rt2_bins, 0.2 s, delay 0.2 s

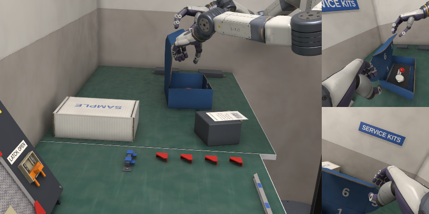R 570 -182 277, 49 36 -79, 86 -3 52, 31, tips 15 24 124, 21 70 126, 4 70 125, -13 70 122, -27 73 109. L 543 109 217, -10 -41 -90, -78 60 -19, 31, tips 15 -24 124, 21 -70 125, 4 -70 125, -13 -71 121, -27 -73 110. Camera 615 1524 520, 2 -94 -33, -100 -3 5

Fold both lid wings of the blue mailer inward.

0 142 110 118 146 157 141 172 128 128 128 128 128 128 128 128 128 128 128 128 128 128 128 141 130 131 115 144 166 172 128 128 128 128 128 128 128 128 128 128 128 128 128 128 128
